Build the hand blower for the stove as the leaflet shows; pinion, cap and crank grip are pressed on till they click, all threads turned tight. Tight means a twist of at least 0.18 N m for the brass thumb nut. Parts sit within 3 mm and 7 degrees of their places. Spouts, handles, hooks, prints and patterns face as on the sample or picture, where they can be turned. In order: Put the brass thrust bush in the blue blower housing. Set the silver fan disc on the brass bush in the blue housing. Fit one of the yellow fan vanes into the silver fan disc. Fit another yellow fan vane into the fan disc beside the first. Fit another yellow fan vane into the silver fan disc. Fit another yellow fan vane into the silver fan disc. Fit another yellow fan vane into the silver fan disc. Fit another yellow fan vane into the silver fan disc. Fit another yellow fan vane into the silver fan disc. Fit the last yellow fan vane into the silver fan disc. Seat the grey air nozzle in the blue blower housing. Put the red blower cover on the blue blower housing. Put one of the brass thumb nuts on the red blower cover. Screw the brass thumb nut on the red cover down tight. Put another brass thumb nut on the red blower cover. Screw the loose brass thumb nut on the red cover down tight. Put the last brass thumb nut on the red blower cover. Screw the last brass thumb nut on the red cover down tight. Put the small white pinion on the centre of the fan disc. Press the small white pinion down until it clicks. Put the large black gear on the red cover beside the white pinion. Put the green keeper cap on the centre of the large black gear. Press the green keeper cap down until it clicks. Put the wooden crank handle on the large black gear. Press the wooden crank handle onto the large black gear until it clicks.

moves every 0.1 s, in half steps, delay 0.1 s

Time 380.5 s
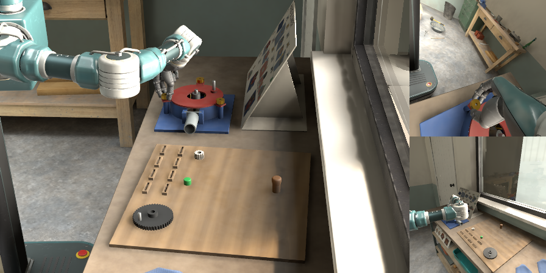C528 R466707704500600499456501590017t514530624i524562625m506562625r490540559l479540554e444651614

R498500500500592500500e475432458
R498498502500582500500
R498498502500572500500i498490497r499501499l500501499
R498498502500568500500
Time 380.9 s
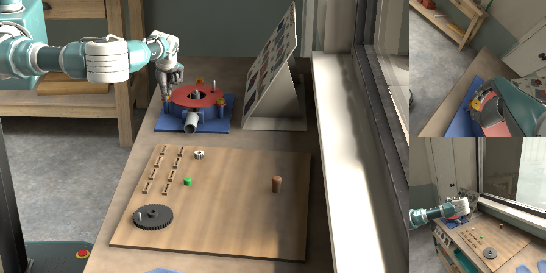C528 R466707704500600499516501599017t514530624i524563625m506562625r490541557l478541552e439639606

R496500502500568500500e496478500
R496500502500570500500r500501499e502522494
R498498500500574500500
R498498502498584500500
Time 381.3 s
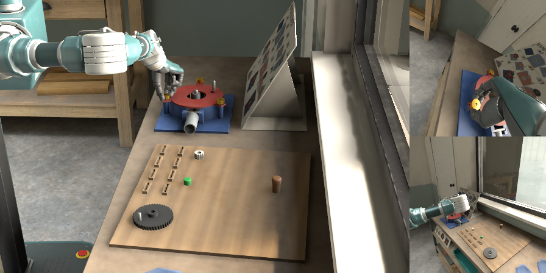C528 R466707704499600500560500580017t514530624i523563625m506562625r490542556l478542551e438634606

R498498504498596500500
R498500504498606500500
R498498504498608500500e536508589
R498498504498608500500
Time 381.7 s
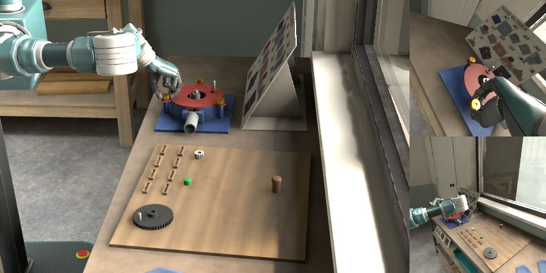C528 R466707704500600500597500525017t515530624i523562625m506562624r490542556l478542551e443638614

R498500502498608500500e527512598
R498498502498608502500
R498500504498608502500e514504593
R498500504498608502500e504466594
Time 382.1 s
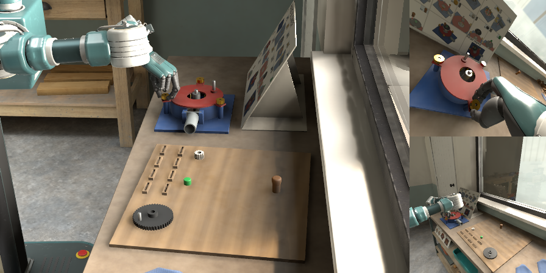C528 R466707704500600501588501452017t514529624i523562625m506561624r490542556l478542551e448641633

R498498502498608502500t503514496i499492498m500495498r500501500e494440590
R498498504498594502500t502506498i500496499m500498499e491452574
R500498504498574502500t500499500i500501500m500501500r500499500e499502544
R500498502500544502500r500499500
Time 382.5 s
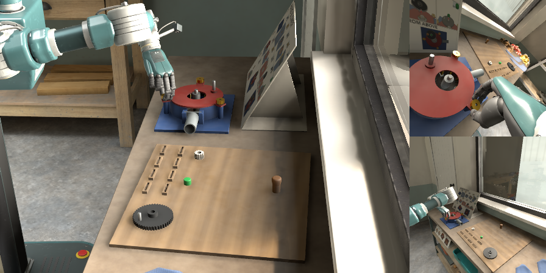C528 R466706704501600500537500407019t513529624i524562626m506563625r490543556l478542551e448633650

R498500502500520502500t501498500i499502499m500500499
R496500502t501498500i500502500m500501499
Rt501497500i500504500m500503500
Rt501496500i500507500m500507500r500500503l501498502
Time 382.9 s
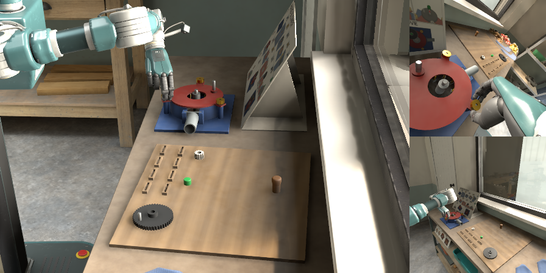C528 R466706704500600500524500403024t514526624i523564625m506565624r490542556l478542551e448635652

Rr500499504l500499502
Rm500503500r500499507l500498505
Rl500499504
Rm500500501r500500504
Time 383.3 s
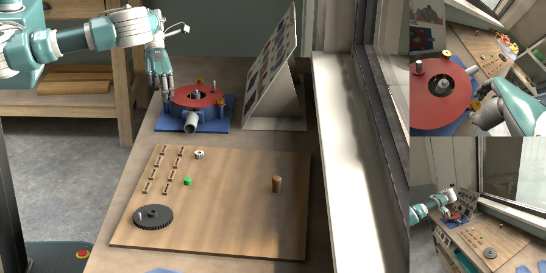C528 R466706704500600500524500403033t514523624i523571625m506571625r490541562l478540555e448635653

Rr500500502l500500502
Rr500500502
Rl501500502
R498500500500488500500
R498500502500458498500e494470494
